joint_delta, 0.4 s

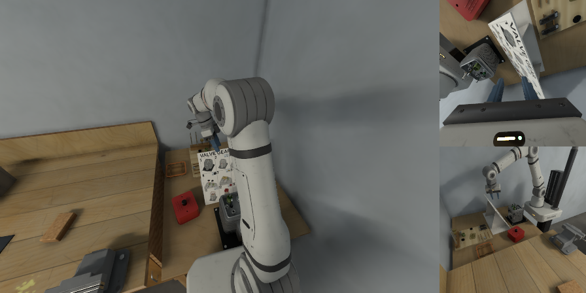R joints -10 24 93 -17 80 -56, 548 25 324, -21 -33 -92, 94 -33 -10, 38. Torso joints 523. Base. Camera 7 132 785, 75 -16 -64, -21 -98 0

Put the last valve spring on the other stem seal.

R511590369490394214500
